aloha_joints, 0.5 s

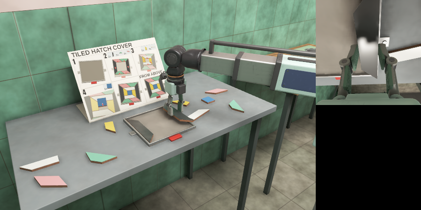R joints 59 92 98 98 0 -92 32, 385 -563 881, -1 0 -100, -100 2 1, 37. Torso joints 595. Base. Camera 930 160 1384, -47 -75 -47, -84 55 -3
[1.032, 1.608, 0.098, 0.098, -0.005, -1.610, 0.555, 0.39, 0.595, 0.000, 0.000, 0.000]

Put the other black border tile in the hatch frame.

[1.028, 1.603, 0.098, 0.098, 0.000, -1.603, 0.561, 0.35, 0.595, 0.000, 0.000, 0.000]
